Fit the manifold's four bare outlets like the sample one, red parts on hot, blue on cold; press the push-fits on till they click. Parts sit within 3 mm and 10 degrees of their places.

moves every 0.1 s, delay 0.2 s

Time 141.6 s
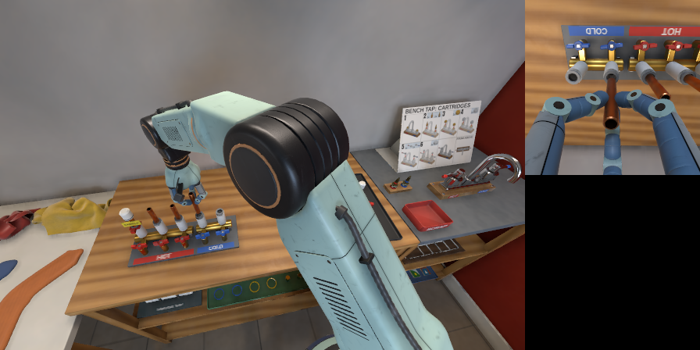C545 R445629346500600500405500532008t500486646i510506646m491505645e506539291 E489545

Rt501524485i472480476m525485480
R501501501498500500500t501532477i463476462m534480467
R502503501497500500500t501533475i462475459m535479465
R501505501t501534475
R500506500t501534475
R500506499
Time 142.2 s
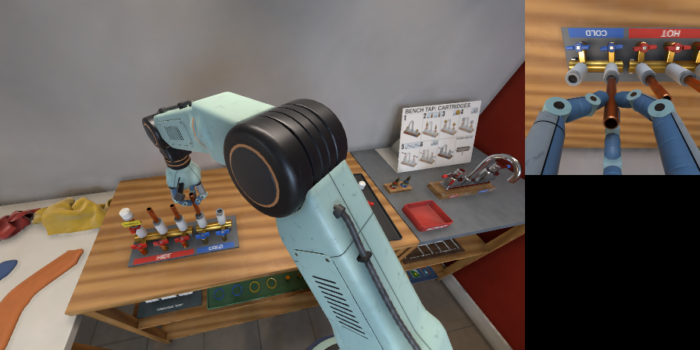C545 R446629346500600497405501532007t500487645i509506646m491505645e506540292 E489545

R500505500
R500505500
R500506500t501532477i464476462m533481469
R500506500t501527482i469478471m527484477
R500506500t501525484i471479474m525485480
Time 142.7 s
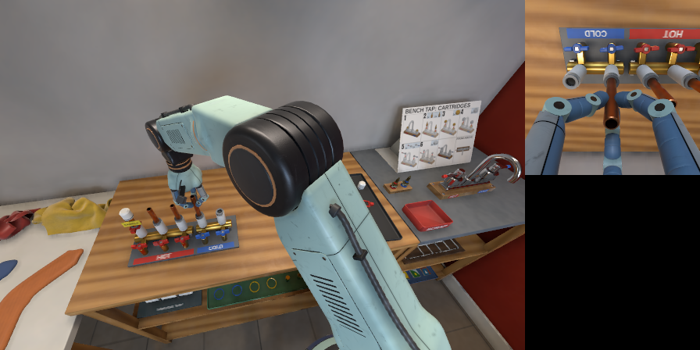C545 R445633346500600497405501532007t500487645i509506646m491505645e505541292 E489545

R500505500t501525484
R501505500t501525484
R501505500
R500506500
R500506500
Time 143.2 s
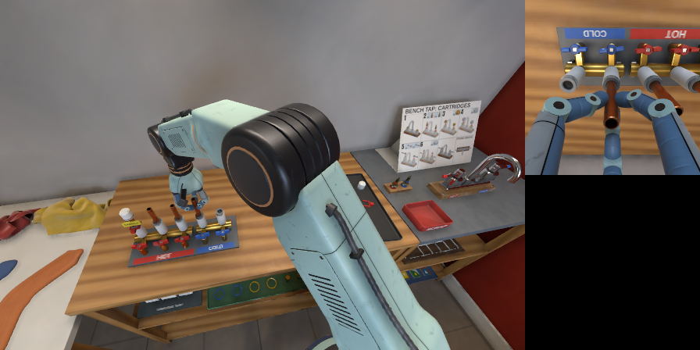C545 R446636346500600497405501532007t500486646i510506646m491505645e505542293 E489545

R500506500
R500505500
R500505500t501526484i471479473m524485481
R500506500
R500506500t501526483
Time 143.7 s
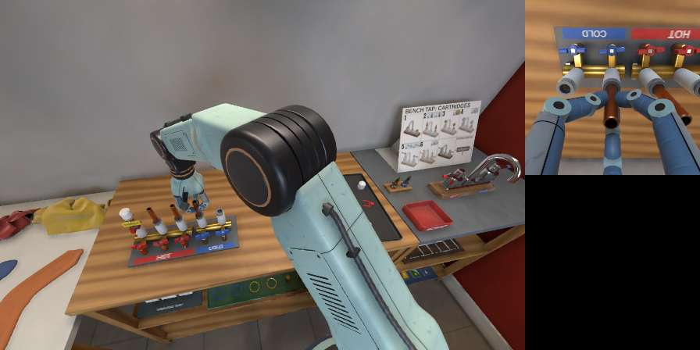C545 R446639346500600497405501532007t500486646i510506646m491505645e504543293 E489545

R500507500t501529480i468477468m528483476
R500509500t501531477i465476463m531481472
R500511500t501534474i462475458m534480467
R500513500t501534474
R499500501500500500500t500532476i462477460m536479462
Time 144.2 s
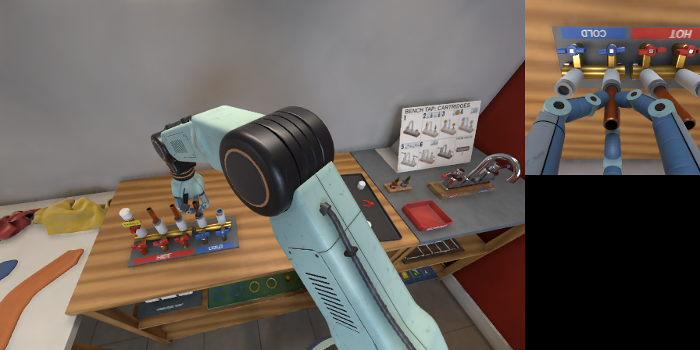C545 R445640347499600497405500532007t500487645i509506645m491505645e504543294 E489545

R499500500t500532477m536479463
hold
hold
hold
hold
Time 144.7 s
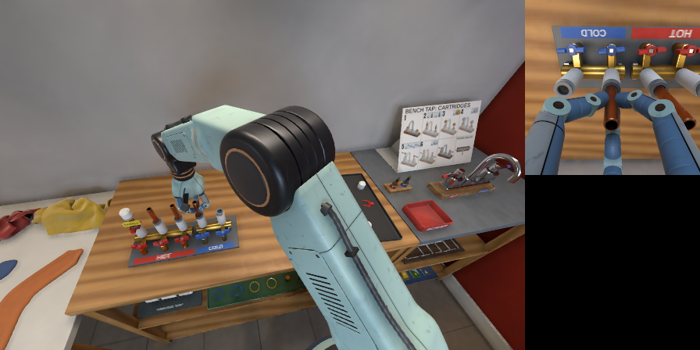C545 R445640347499600497405500532007t500487645i509506645m492505644e504543294 E489545

R500499499500500499500
R500496499
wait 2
Rt500526483i469481472m529483474
R500498500t500509495i488492493m511493493
Rt500499500i501500500m499500500
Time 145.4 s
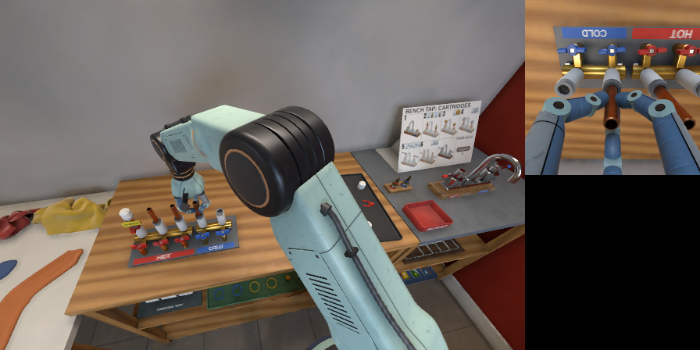C545 R446639346500600497405501532008t500486645i509506646m491505645e504543293 E489545

R500497500t500497500i502501500m498501500
R500491500t500496500i504502500m497502500
R501483500t500484500i515509499m485509500
R501474500t500483501i516509500m485509501
R503469501t500490501i512506500m488507501
R514477508t500499501i505502501
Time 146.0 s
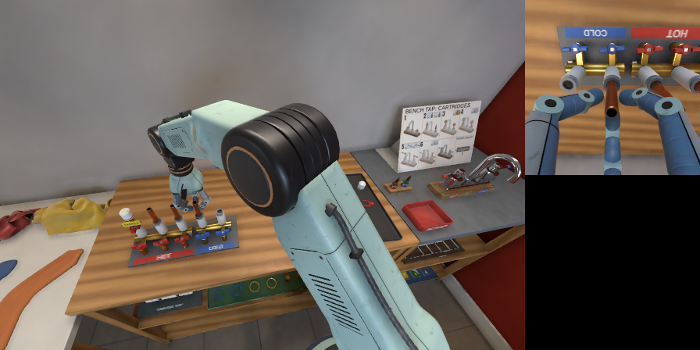C545 R446632347500600498405501532035t500472646i521513646m480512646e505541292 E489545

R528488516t500502500
R540496523
R547500526
R549503527
R548505527
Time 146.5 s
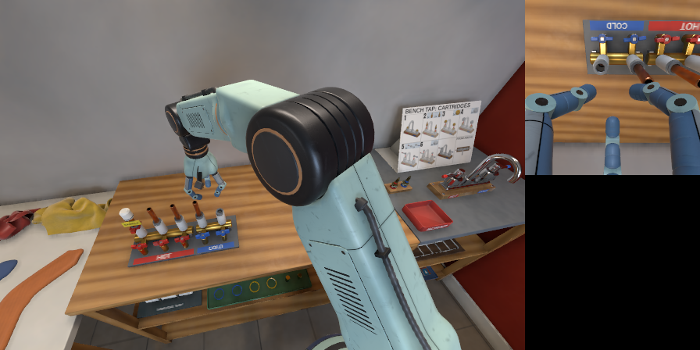C545 R462626356500600497405501532043t500470646i526515647m475515646e514537293 E489545

R548506527
R548507527501500500500
R549508527
R549508527
R547509527
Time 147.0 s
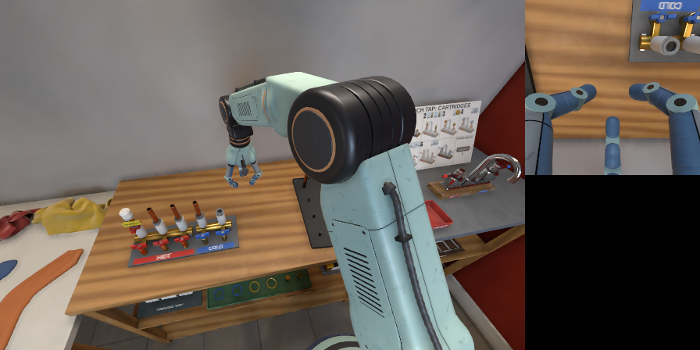C545 R489629371499600498405500532043t500470646i526515647m475515646e525536299 E489545

R548510528501501499500
R547510526
R548510527501500500500
R547512527
R548513527
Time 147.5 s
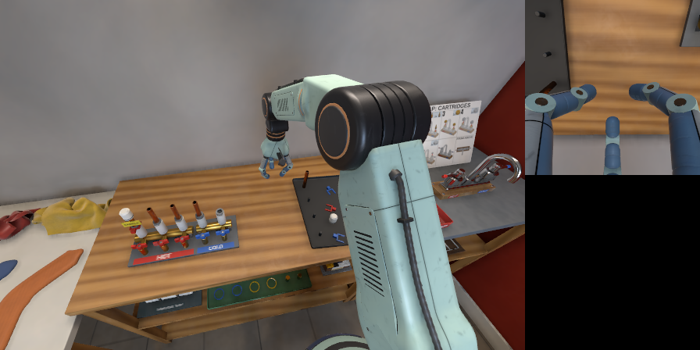C545 R515634386499600499405500532043t500470646i526515647m475515646e535541308 E489545

R547513526
R546514526
R540515523
R534516519
R522513512502500500500
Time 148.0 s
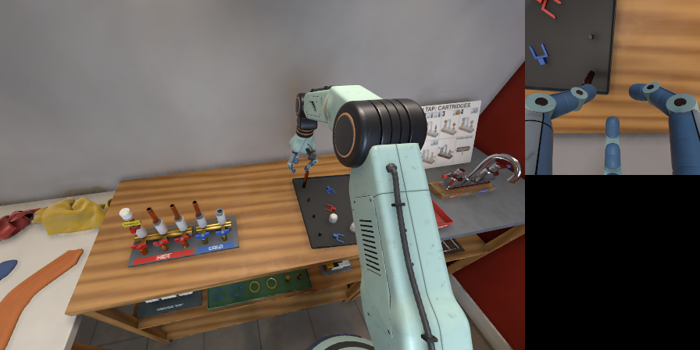C545 R539642400499600498405500532043t500470646i526515647m475515646e545552318 E489545

R511510506
R504506502
hold
hold
hold
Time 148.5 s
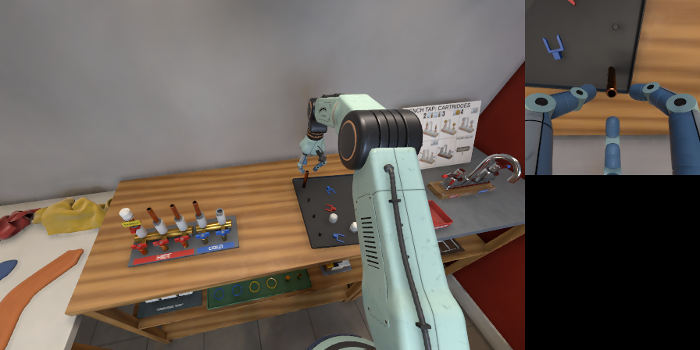C545 R546646404499600500405499532043t500470646i526515647m475515646e549556321 E489545

R499507499500501499500t500504500i495497500m503498500
R499516499
R499525500t500504500i495497500m503498500
R500527500t500504500i495497499m503498500
R500523499t500504500i495497499m503498500
R500515500t500504500i495497500m503498500
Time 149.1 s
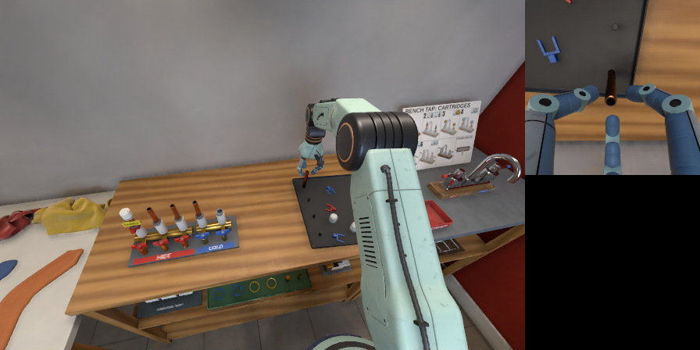C545 R546654403500600500406500533035t500475646i521512647m477513646e548560323 E489545

R500507500t500504500m503498500
R500503500t500504500i497498500m503498500
Rt500504500i496498500m504498500
Rt500504500i496498500
Rt500504500i496498500m504498500
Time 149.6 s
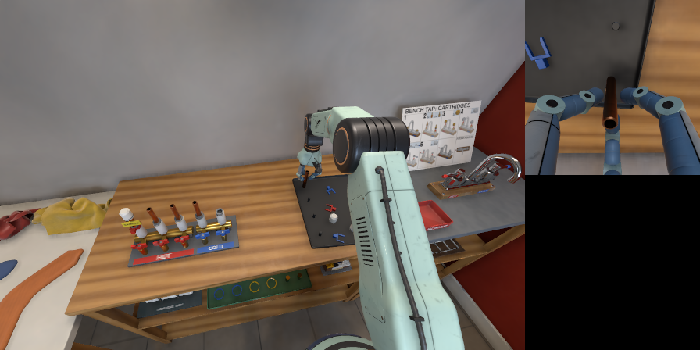C545 R546660403500600500406500533024t500480646i516509647m481511646e548561324 E489545

Rt500504500i496497500m504498500
Rt500504500i496497500m504498500
Rt500499500i495497500m504498500
Rt500499500i500500499m504498500
Rt500505497i494496496m505497497
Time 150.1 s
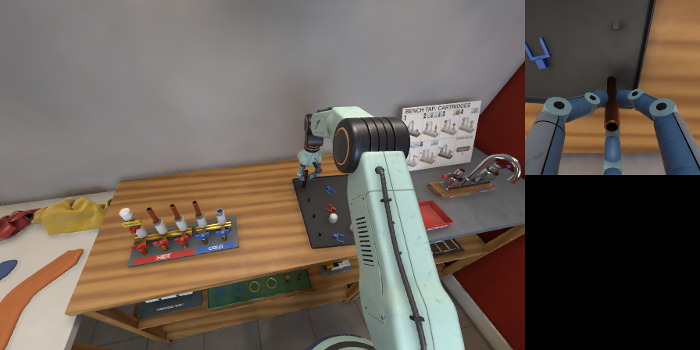C545 R546660403500600500406500533012t500486647i511506647m486508647e548561324 E489545

R500499500t500515493i484491490m514492491
R500493500t500521489i477487484m520488485
R500485500t500516492i481489488m516490489
R496478497i483489489
R490475493i484489489m517489489
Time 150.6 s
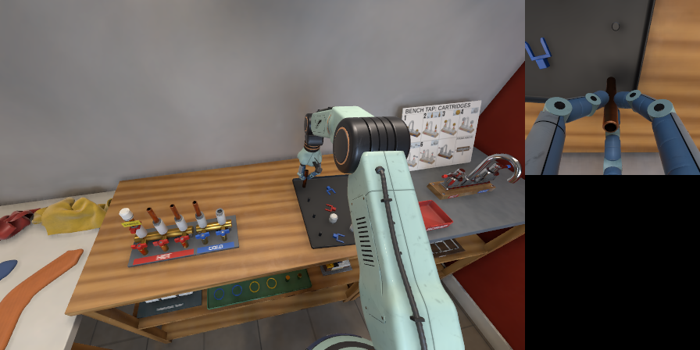C545 R546658403500600500406500533008t500487646i508506646m488507646e548560323 E489545

R477475486i483488488m518489488
R466477479t500518491i481487486m521488486
R460479475t500520489i479485483m523486483
R459481474t500521488i478485482m524486482
R458483473t500520488m524485482
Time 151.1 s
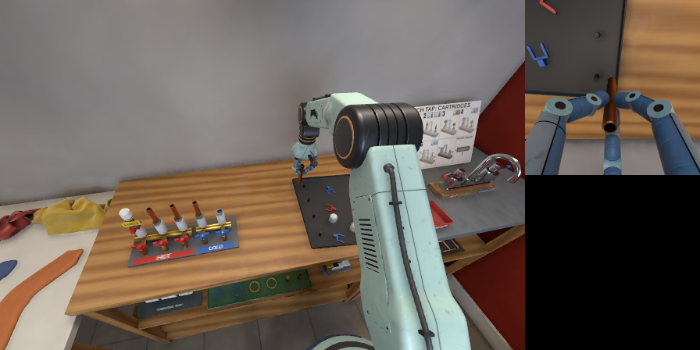C545 R535645396500600501406500533008t500487646i508506646m488507646e542548315 E489545

R458485473499499500500
R458486474
R458486473
R458486473
R458487473
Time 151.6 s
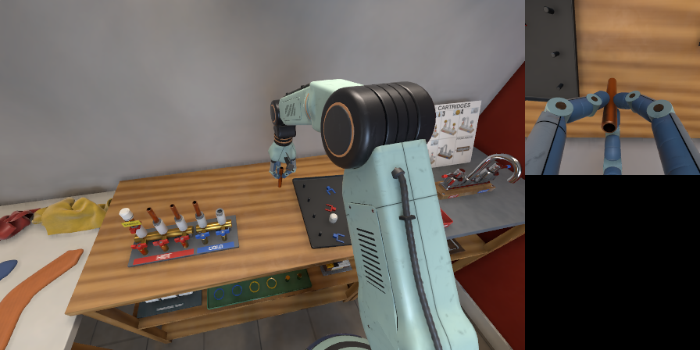C545 R511637381501600500405501532008t500487646i508505646m488507645e533538304 E489545

R457488473
R457489473
R457490473i479484483
R457490473
R457491472
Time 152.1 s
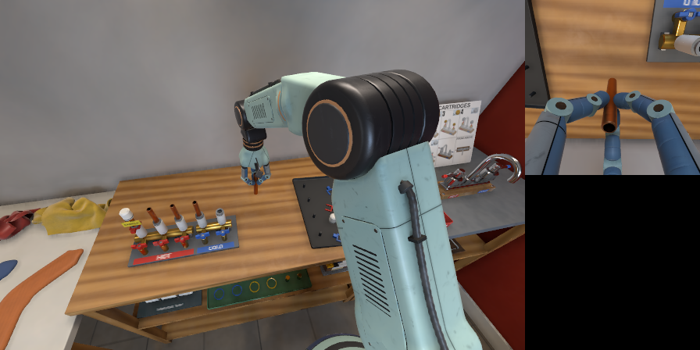C545 R488630366501600500405501532008t500487646i508505646m488507645e525533295 E489545

R458494474
R462497476
R470500481
R480503487
R490505493
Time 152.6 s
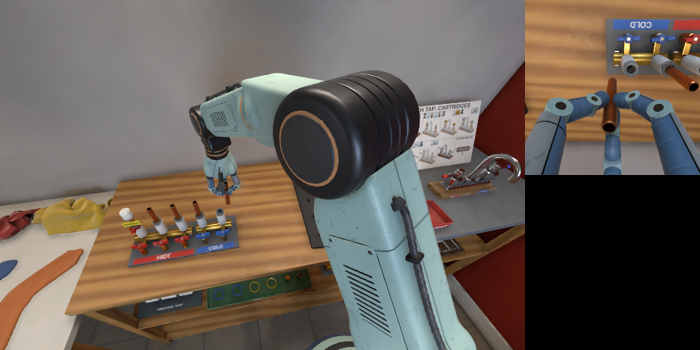C545 R466627352501600500405500532008t500487646i508505646m488507645e517533290 E489545

R496504497
hold
hold
hold
R500501500500500499500t500529479i470479471m532479470
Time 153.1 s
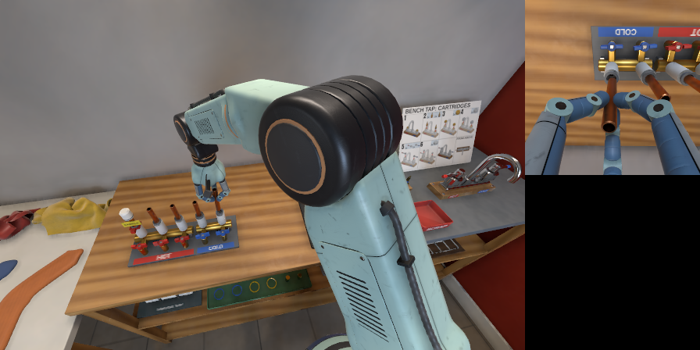C545 R462629349500600500405500532008t500487646i508505646m488507645e515533290 E489545

R500503499501500498500t500533474i465477463m537477462
R500505498502500498500t499534474
R500505499i465477463m537476462
R500505500m537476461
R500505500
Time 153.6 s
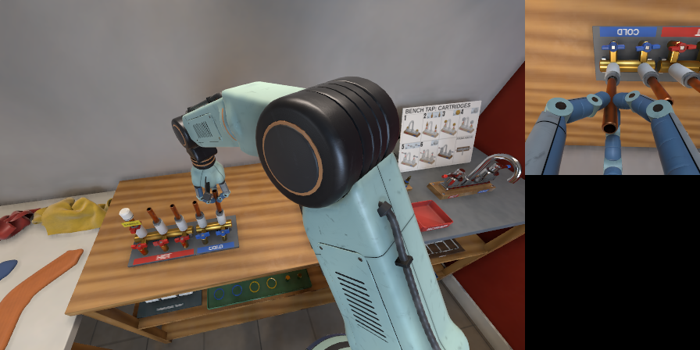C545 R462630349502600501405502532007t500488645i507505645m489507645e515534289 E489545

R500506500
R500506500
R500506500
R500505500
R500505500
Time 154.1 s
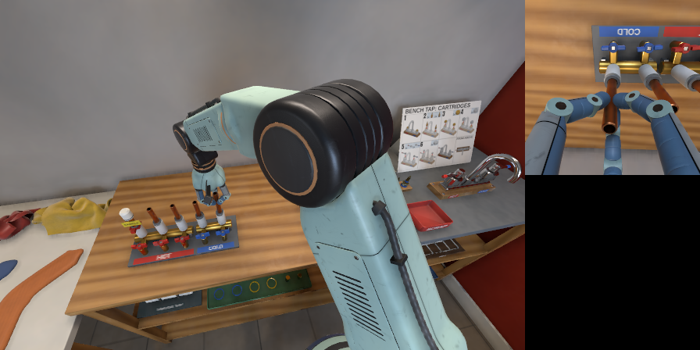C545 R462633349502600501405502532006t500488645i507505645m489507645e514535290 E489545

R500506500
R500506500
R500505500
R500505500
R500506500
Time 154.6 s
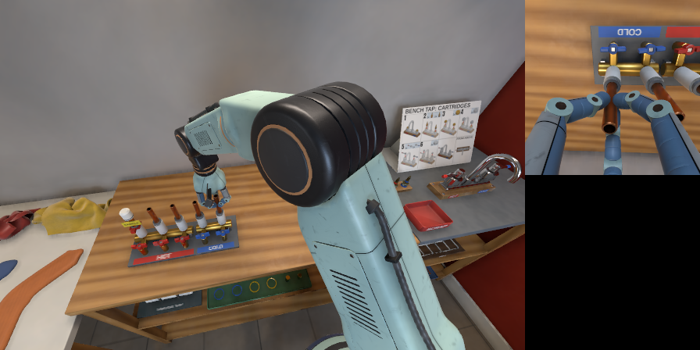C545 R462637349502600501405502532006t500488645i507505645m489507645e513535291 E489545

R500506500
R500505500
R500505500
R500506500t499533475i466477464m537475461
R500507500
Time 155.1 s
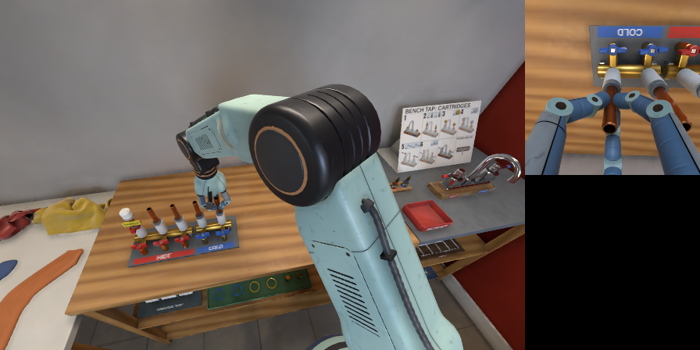C545 R462639349502600501405502532006t500488645i507505645m489507645e513536292 E489545

R500509500
R501511500
R500512500
R499500501i463478460m537478463
R500500501
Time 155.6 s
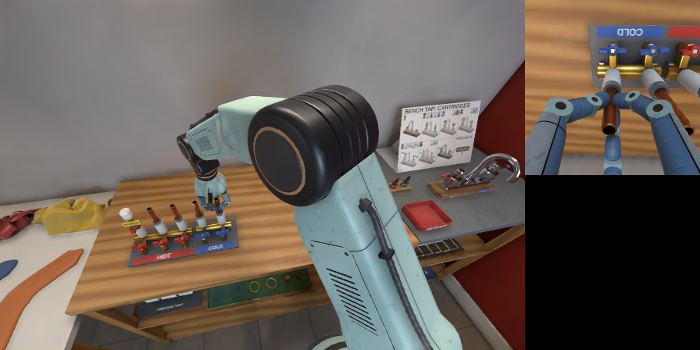C545 R462640350502600502405501532006t500488645i507505645m489507645e512537293 E489545

R500502501
hold
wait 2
R500499501
R500497501
R500496501
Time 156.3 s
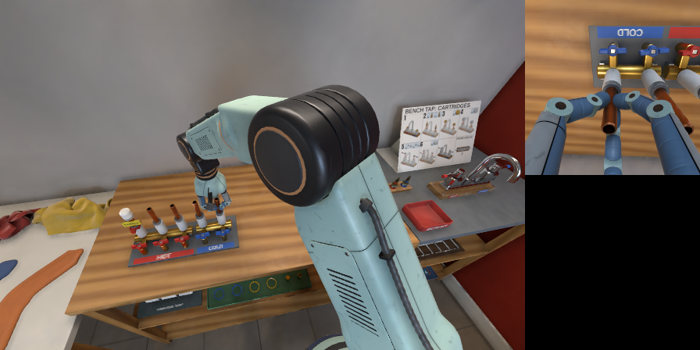C545 R462640349502600501405502532006t500488645i507505645m489507645e512536292 E489545

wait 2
R500497501t500518490i478487484m522486485
R500498501t500499500i499500500m501500500
Rt500498500i502501500m498501500
R500498500t500496499i503502499m497502499
R500493500t500490499i511506499m491505499
R500485500t500482500i519510500m484509501
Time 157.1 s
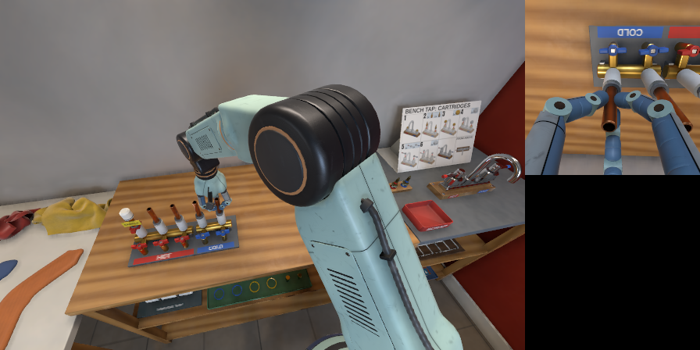C545 R462639349502600501405502532012t500485646i510507646m487508646e513536292 E489545

R500475500t500486501i516508501m488506501
R502470500t500493501i509505501m493503501
R513477502
R527487505
R540497508500501500500
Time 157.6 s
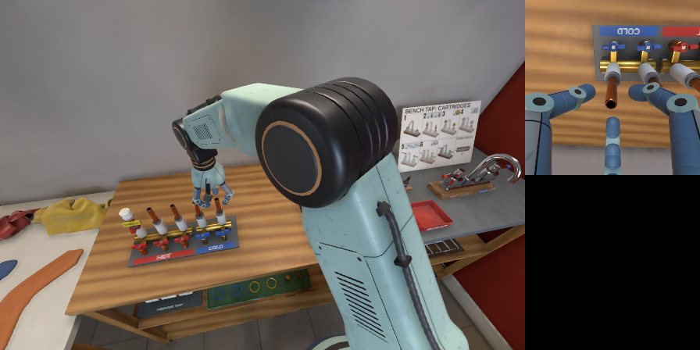C545 R463628349502600502405502532045t500469646i526515646m474515646e517532288 E489545

R548503510
R552507510500501500500
R553509510499501500500
R552510509
R551510509500501500500
